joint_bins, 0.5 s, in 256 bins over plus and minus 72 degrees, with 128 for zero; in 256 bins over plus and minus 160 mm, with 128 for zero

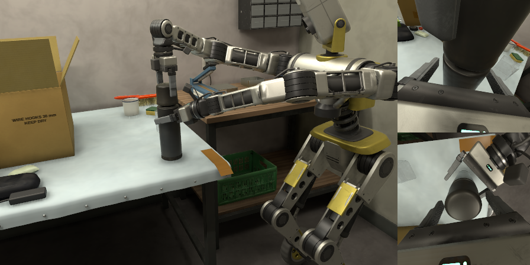R joints 104 26 -79 49 88 -112 -158, 569 -251 260, 0 0 -100, -2 100 0, 98. L joints 95 -10 -113 62 12 -13 98, 573 -258 162, 55 -78 -29, -82 -58 0, 110. Torso joints 288. Camera 974 788 500, -42 -84 -34, -88 46 -5

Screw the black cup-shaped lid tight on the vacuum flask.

128 128 128 128 128 128 128 146 128 128 128 127 128 129 128 176 128
